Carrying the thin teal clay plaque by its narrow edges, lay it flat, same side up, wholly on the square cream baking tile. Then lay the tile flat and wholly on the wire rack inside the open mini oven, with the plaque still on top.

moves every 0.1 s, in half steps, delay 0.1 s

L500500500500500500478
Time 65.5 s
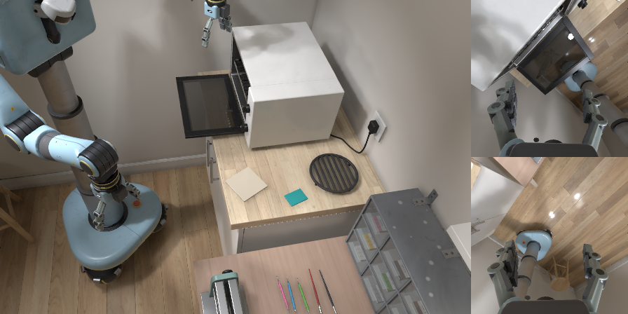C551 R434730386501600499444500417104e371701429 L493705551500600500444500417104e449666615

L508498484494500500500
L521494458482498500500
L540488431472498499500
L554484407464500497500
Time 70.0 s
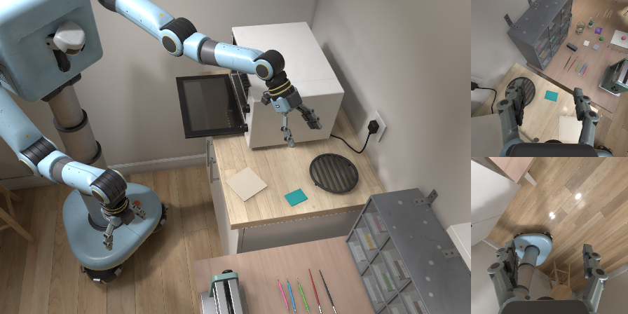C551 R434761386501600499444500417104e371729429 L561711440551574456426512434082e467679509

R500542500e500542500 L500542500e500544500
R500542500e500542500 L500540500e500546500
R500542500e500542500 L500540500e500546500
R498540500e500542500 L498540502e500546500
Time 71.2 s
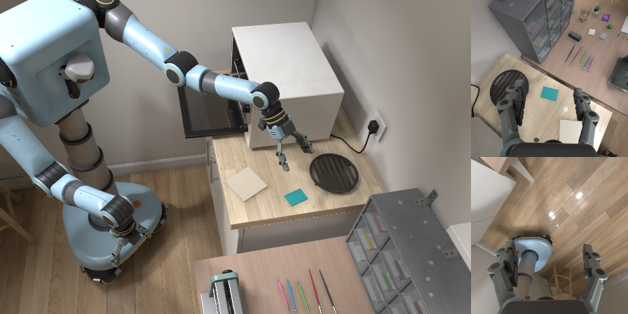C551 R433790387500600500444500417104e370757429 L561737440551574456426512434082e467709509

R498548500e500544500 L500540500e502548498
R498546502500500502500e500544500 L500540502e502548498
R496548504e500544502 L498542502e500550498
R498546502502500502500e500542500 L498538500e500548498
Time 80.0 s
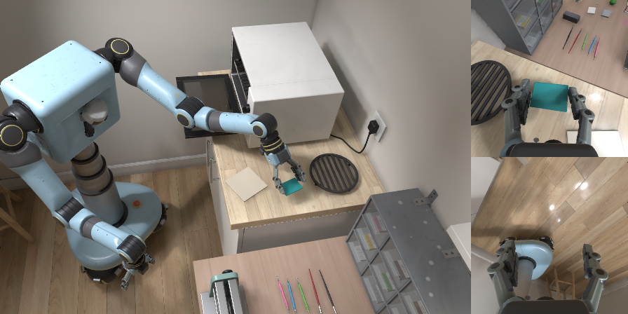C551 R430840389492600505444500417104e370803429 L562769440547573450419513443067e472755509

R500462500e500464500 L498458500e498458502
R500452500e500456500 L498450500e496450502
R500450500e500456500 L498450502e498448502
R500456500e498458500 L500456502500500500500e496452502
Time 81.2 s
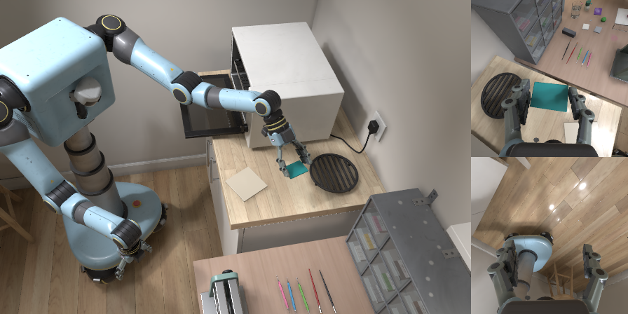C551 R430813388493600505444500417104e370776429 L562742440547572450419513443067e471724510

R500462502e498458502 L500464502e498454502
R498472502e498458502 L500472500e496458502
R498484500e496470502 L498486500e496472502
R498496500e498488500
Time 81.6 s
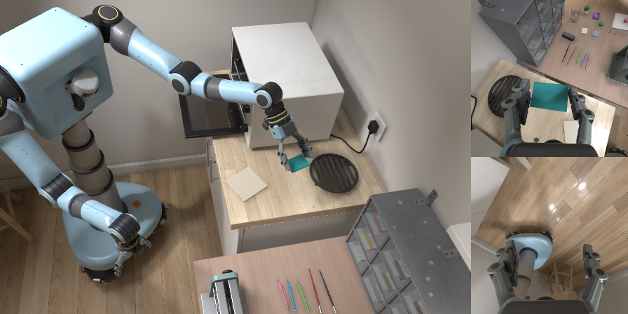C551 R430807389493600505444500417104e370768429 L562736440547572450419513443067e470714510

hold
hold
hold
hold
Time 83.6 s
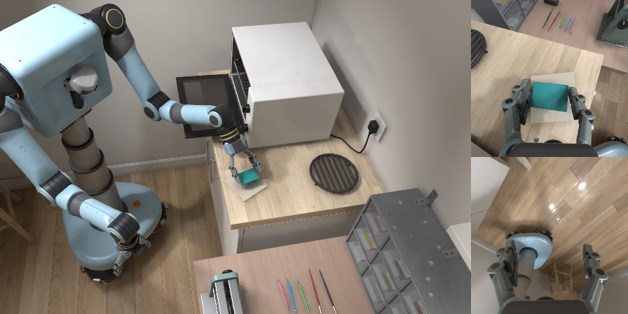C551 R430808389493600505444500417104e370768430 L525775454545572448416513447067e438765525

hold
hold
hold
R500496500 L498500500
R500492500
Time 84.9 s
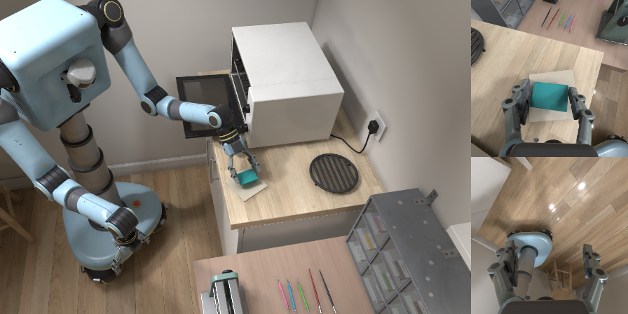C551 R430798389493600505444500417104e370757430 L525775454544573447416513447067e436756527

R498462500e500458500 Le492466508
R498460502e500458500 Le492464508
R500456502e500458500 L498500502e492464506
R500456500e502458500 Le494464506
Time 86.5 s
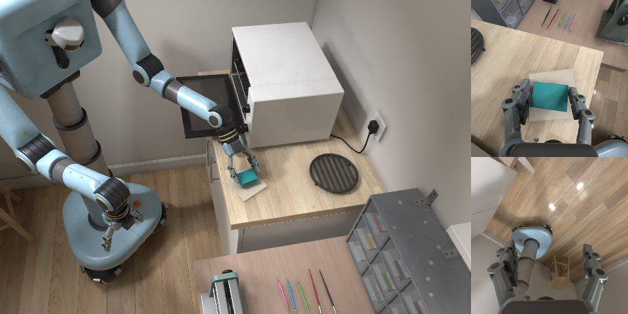C551 R430763389493600505444500417104e369721430 L525775454544573447416513447067e435722529

R498478500e500478500 Le502478498
R500482500e500482500 Le502482498
R500486502e500486500 L498496500
R500490502
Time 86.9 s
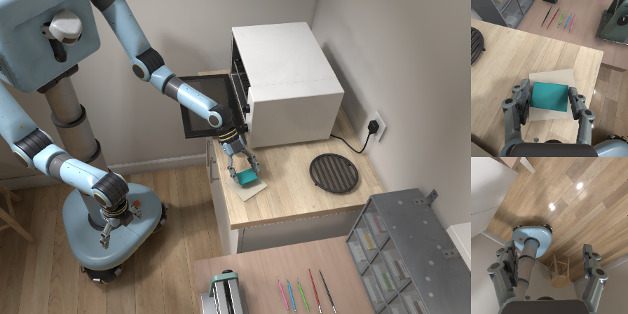C551 R430759389493600505444500417104e369717430 L525775454544573448416513447067e435717528

hold
hold
L500498500
hold
hold
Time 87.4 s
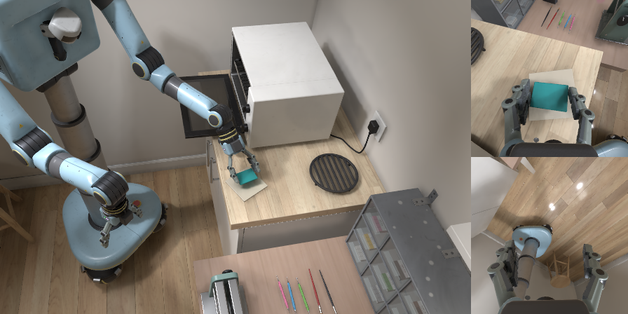C551 R430758389493600505444500417104e369717430 L525775454544573448416513447067e435717528

L502502494
L506508488
L508516484
L508520482
R498498500 L506518488
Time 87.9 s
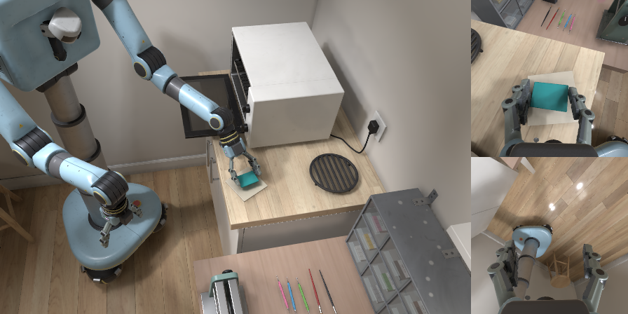C551 R430758389493600505444500417104e369717430 L526779450544573447416512447067e439713525

L502516496
L500512502
L500506502
hold
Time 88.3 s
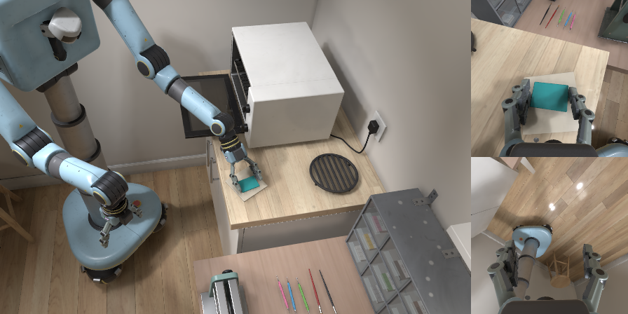C551 R430758389493600505444500417104e369717430 L527782450544573447416513447067e441711523

L498502500500498500510
hold
L498502500500500500500
hold
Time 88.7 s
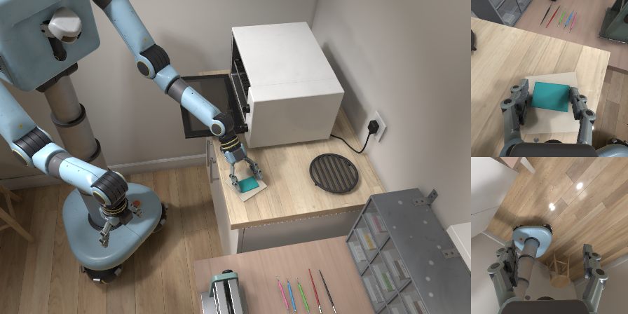C551 R430758389493600505444500417104e369717430 L527782450545572447417512446077e441711523

hold
hold
L500502500500500500494
hold
hold
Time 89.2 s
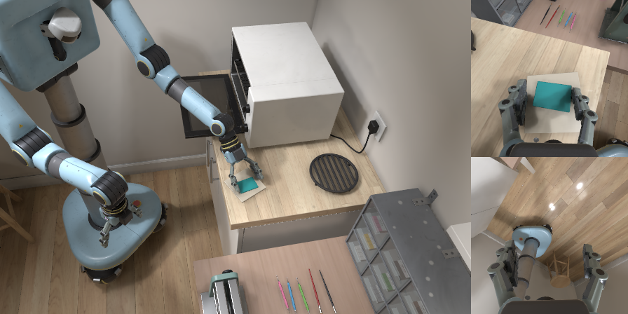C551 R430758389493600505444500417104e369717430 L527782449544572447417512446076e441711523

hold
L500502502
L498504502
L488508504500500502500
L472510505500498502500
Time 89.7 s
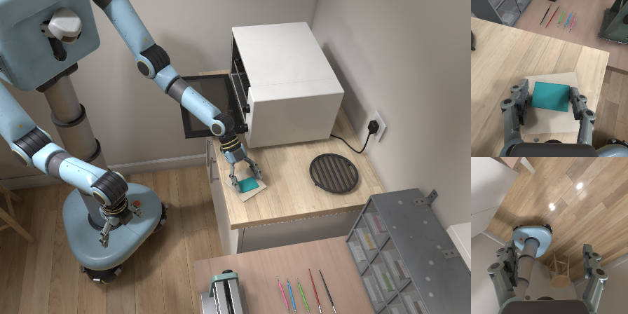C551 R430758389493600505444500417104e369717430 L527782449544572447417511446071e441712524

L458510509502496500500
L450510509502496500500
L446510509502496500500
L444510509502496502500
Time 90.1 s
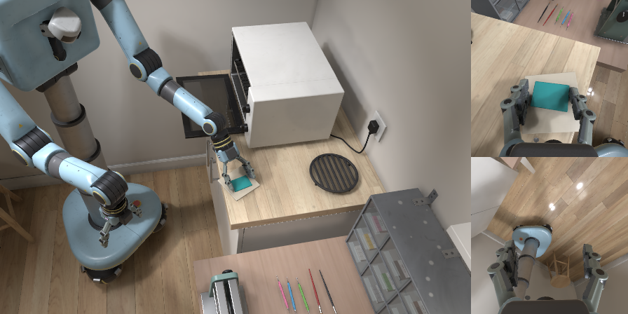C551 R430758389493600505444500417104e369717430 L518782451545572448418511444071e429720527

L452510509502496502500
L464510505
L476510503502498500500
R502500500
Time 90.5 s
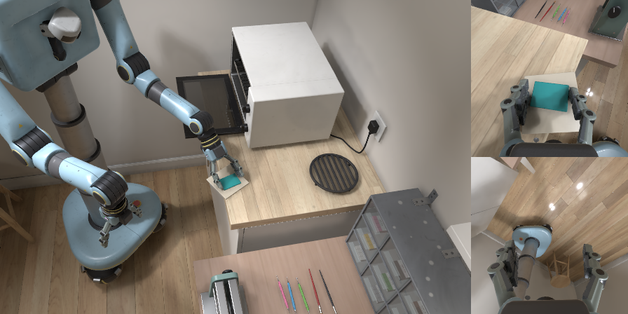C551 R430758389493600505444500417104e369717430 L509782452547572449420511441071e420723529

L494510502502500502500
hold
hold
L496498502
L496486502
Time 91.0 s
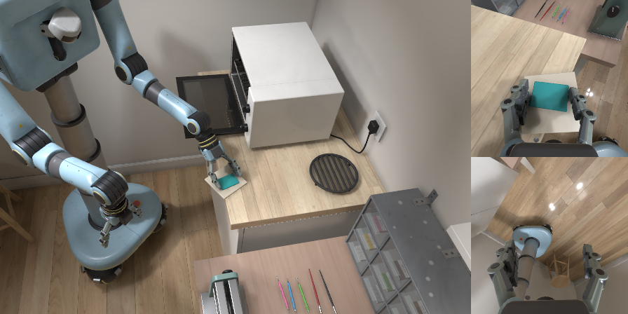C551 R430758389493600505444500417104e369717430 L508782453547572449420511441071e420724529

L500468500
L500460498498500500500
L498466502488492500500
L496476506478482498461
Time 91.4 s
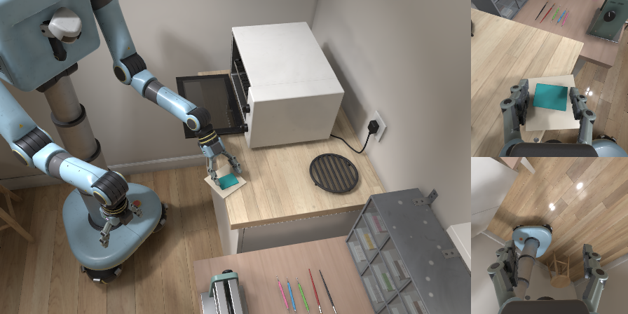C551 R430758389493600505444500417104e369717430 L508775453548571448421508439071e417725530

L496480514466472499500
L496478520458464501500
L495482528454460503500
L495486530454460503500
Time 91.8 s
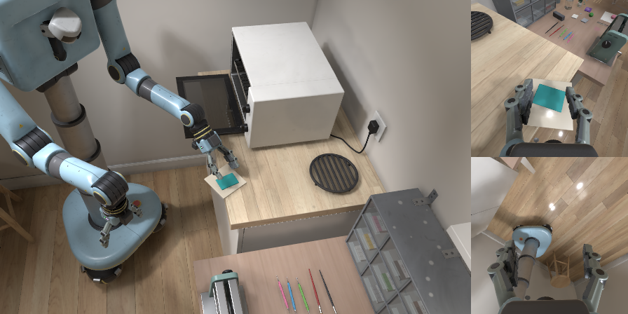C551 R430758389493600505444500417104e369717430 L507771456559558444436491424045e408728536

L495490532454462505500
L493492532452464507500
L489494530450466509500
L485496526448470509500
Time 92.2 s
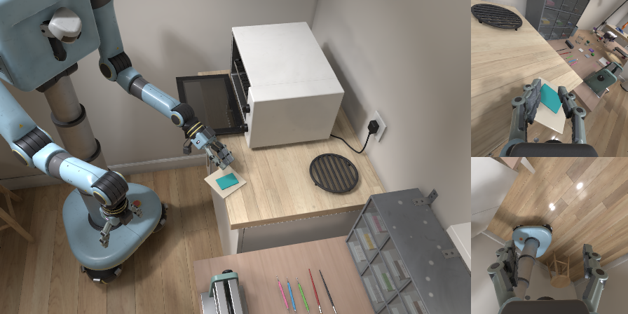C551 R430758389493600505444500417104e369717430 L506769464574539445463455419032e400730541

L482498522446476511500
L478500516446480513500
L480502510456486511500
L482502504468494507500
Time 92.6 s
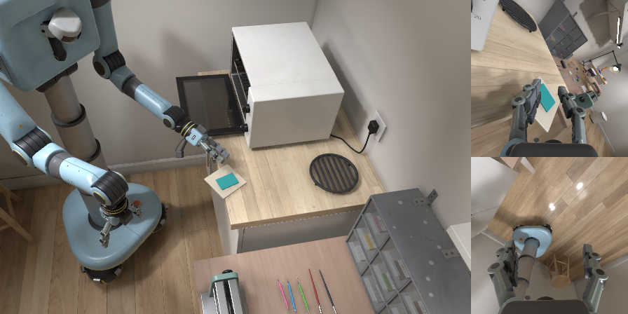C551 R430758389493600505444500417104e369717430 L502769467579525444478427436032e395730544

L484502502474498507500
L484500500472500507500
L474502497464502513500
L460506491454504519500
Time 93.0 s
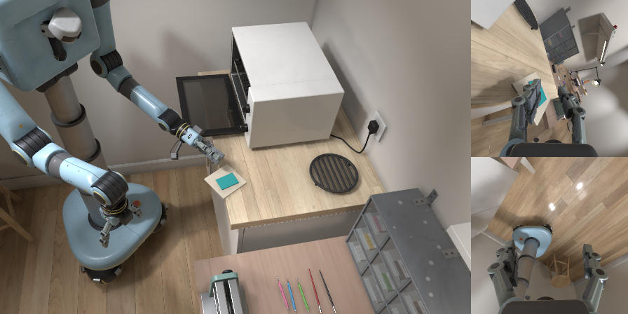C551 R430758389493600505444500417104e369717430 L497769467578516440485411457032e393730546

L454508487451508523500
L456508485453512523500
L462508485464512521500
L470506487474510517500
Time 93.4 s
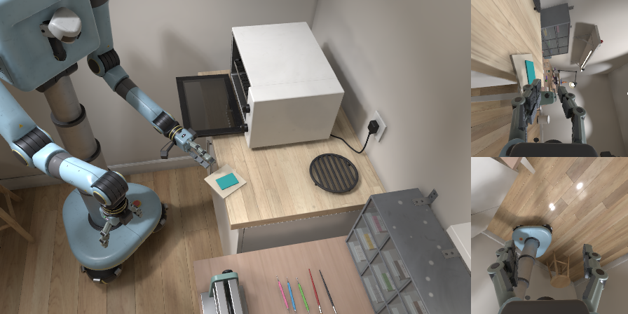C551 R430758389493600505444500417104e369717430 L488771464572507431499401489032e390730547

L482504492484508510500
hold
L500500500
L500500502500500500500
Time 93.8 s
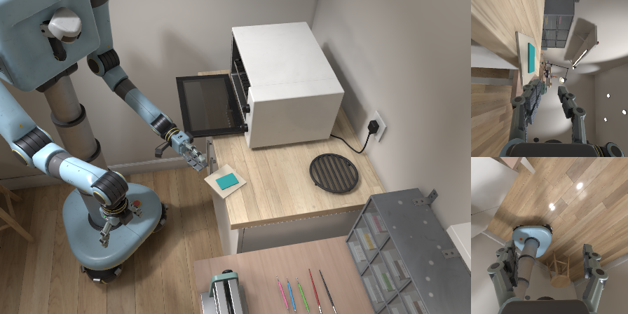C551 R430758389493600505444500417104e369717430 L486772463569505428503400496032e391730547

hold
L500506500500498500500
L500516500
L500528502498496500500
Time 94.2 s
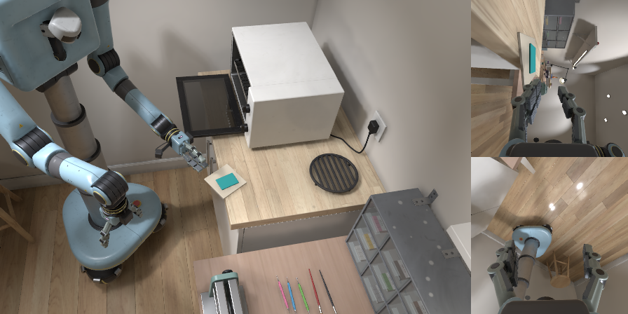C551 R430758389493600505444500417104e369717430 L486774463570505429503400497032e391730546

L500540502498494498500
L500544502498494498500
L500542500498494498500
L508532498
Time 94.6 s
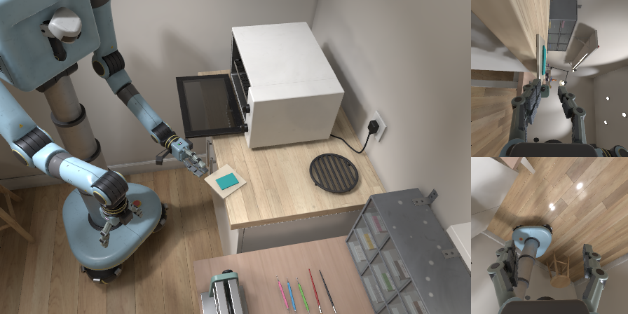C551 R430758389493600505444500417104e369717430 L486783463573502432502400499032e398730542

L516522494
L524514491
L528506485
L526500483
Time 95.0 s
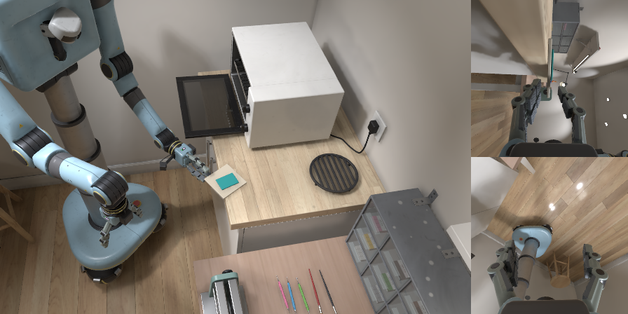C551 R430758389493600505444500417104e369717430 L491786461573502432502400499032e406729538

L518498484
L510500490
hold
hold
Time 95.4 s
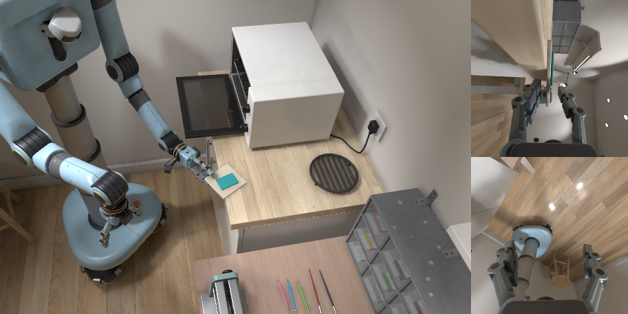C551 R430758389493600505444500417104e369717430 L493786459573503432502400498032e410728535

L500498500500498500468
hold
L498498500500500500500
hold
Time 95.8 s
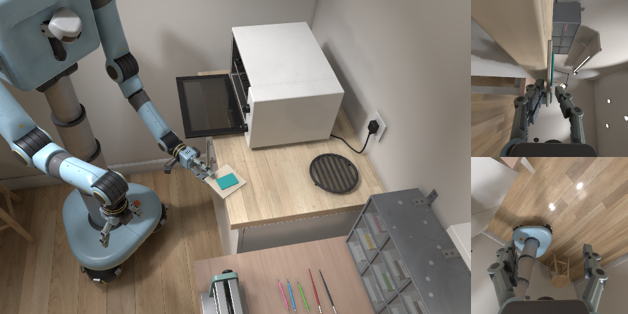C551 R430758389493600505444500417104e369717430 L493786459573503432502400498006e410728535

hold
hold
L500500500
hold
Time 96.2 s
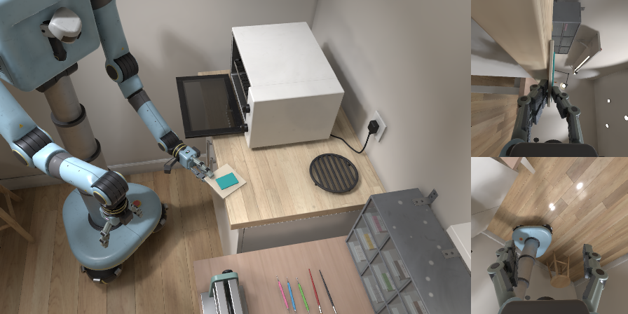C551 R430758389493600505444500417104e369717430 L493786459573502432502400499006e410728535

hold
L500492500
L500486500
L500476500
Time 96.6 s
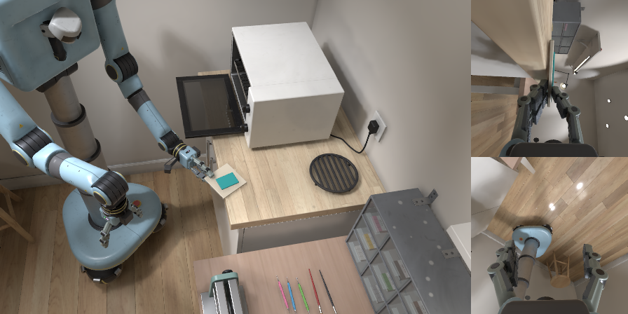C551 R430758389493600505444500417104e369717430 L494785459573503432502400498006e408728536

L498468500
L498470500
L500480500
L500490502
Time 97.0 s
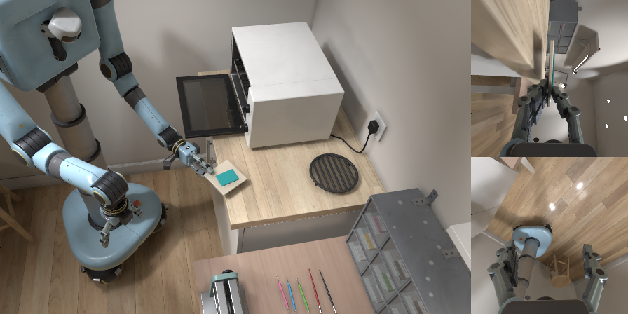C551 R430758389493600505444500417104e369717430 L493779459573503432502400498006e403729539

hold
hold
L500498500
L500496500
L496488504
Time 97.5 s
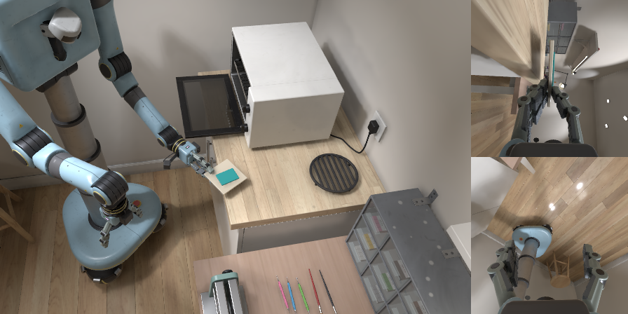C551 R430758389493600505444500417104e369717430 L493779459573503432502400498006e403729539

L490476512500502498500
L481460526
L475442541
L469436557498494498500
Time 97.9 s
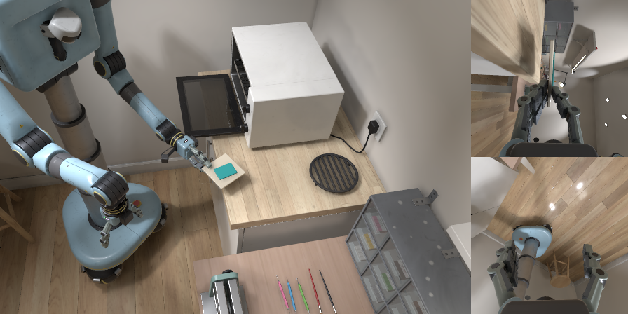C551 R430758389492600505444500417104e369717430 L490771464573504432503400497006e393730546

L466436569498490498500
L466442577498486498500
L470448581498484498500
L476454581498480498500
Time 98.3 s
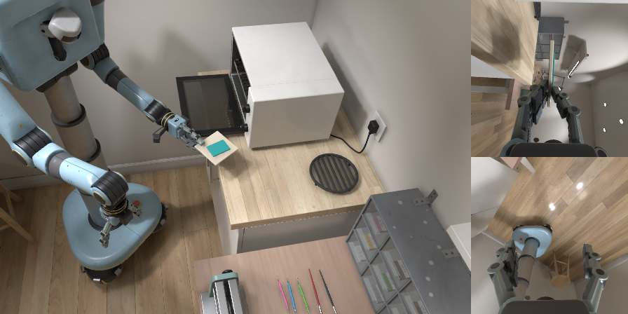C551 R430758389493600505444500417104e369717430 L483759481579504439503400498006e376728558

L482462580498478498500
L488470574500478498500
L492476570500478498500
L499482568500478498500
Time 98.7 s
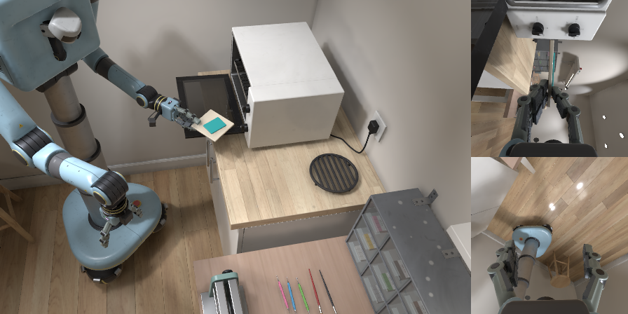C551 R430758389493600505444500417104e369717430 L480751499588504453503400499006e366725566

L505486566500476498500
L512486570500474498500
L520488574500470498500
L530490579500466498500
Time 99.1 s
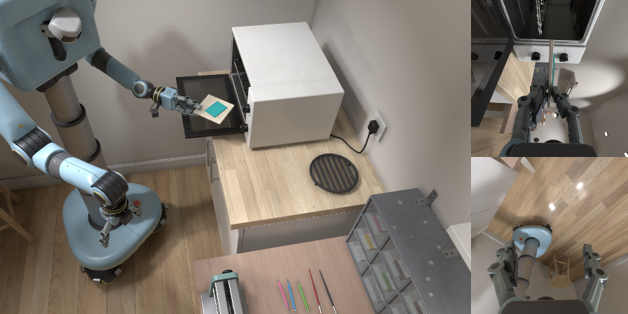C551 R430758389493600505444500417104e369717430 L482748512595503468503400499006e364723572

L540496579500464500500
L554500575502462500500
L566504571502460500500
L577508564502460500500
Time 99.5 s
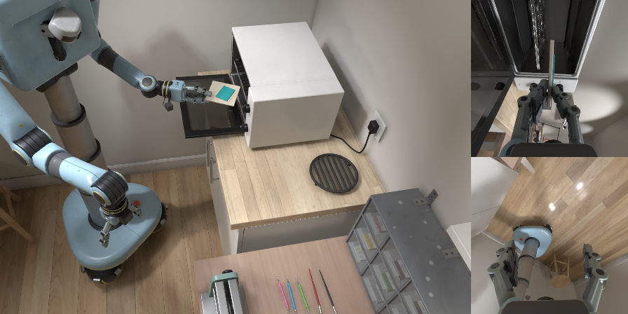C551 R430758389493600505444500417104e369717430 L493748528600503494503400500006e372725575

L583510554500462502500
L585512544500466502500
L581512534502470500500
L562510523502478500500
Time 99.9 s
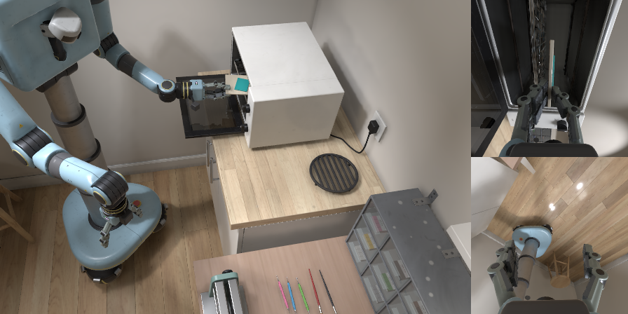C551 R430758389493600505444500417104e369717430 L511750538598502518502400501006e390730571

L538506513500486502500
L518504506
hold
L500500502
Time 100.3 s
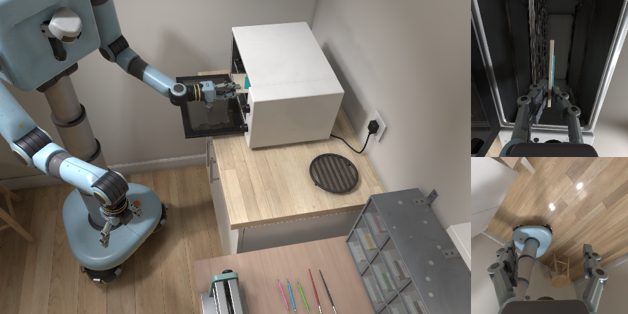C551 R430758389493600505444500417104e369717430 L516751539597504524503400502006e396730568

hold
L500500500
L504508498
L508516498502500498500
L510520498
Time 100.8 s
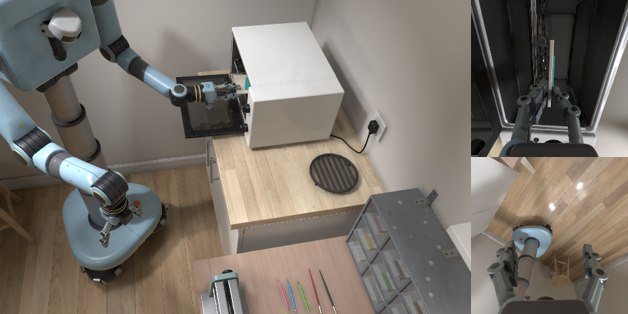C551 R430758389493600505444500417104e369717430 L517754539597503524503400501006e397730568

L508522498
L504518498
L500510500
L500504500
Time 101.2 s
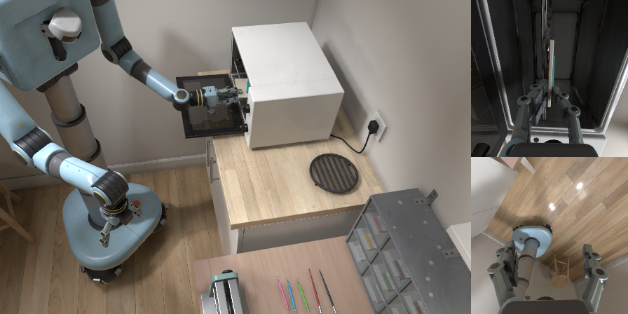C551 R430758389493600505444500417104e369717430 L518757539597502524502400501006e399731566

hold
hold
hold
L498500500500498502523
hold
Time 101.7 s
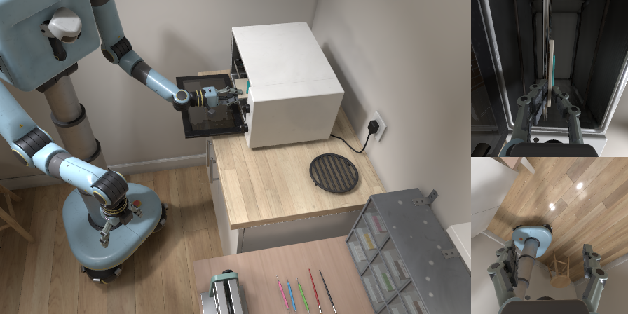C551 R430758389493600505444500417104e369717430 L518757539597502524502400501006e399731566

L500500500500500500500
hold
hold
hold
